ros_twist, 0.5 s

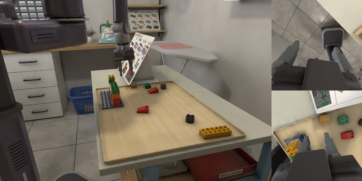R 406 -159 103, 14 1 -99, 61 -79 8, 42. L 412 262 311, -1 0 -100, -27 -96 0, 94. Base. Camera -341 -677 362, 79 49 -37, 52 -85 -2

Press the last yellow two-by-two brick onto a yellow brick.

right_twist: {linear: {x: 0.095, y: -0.023, z: -0.086}, angular: {x: 0.37, y: -0.21, z: -0.12}}
right_gripper: {position: 0.042}
left_twist: {linear: {x: -0.001, y: -0.001, z: 0.001}, angular: {x: 0.00, y: 0.00, z: 0.00}}
left_gripper: {position: 0.094}
cmd_vel: {linear: {x: 0.000, y: 0.000}, angular: {z: 0.000}}
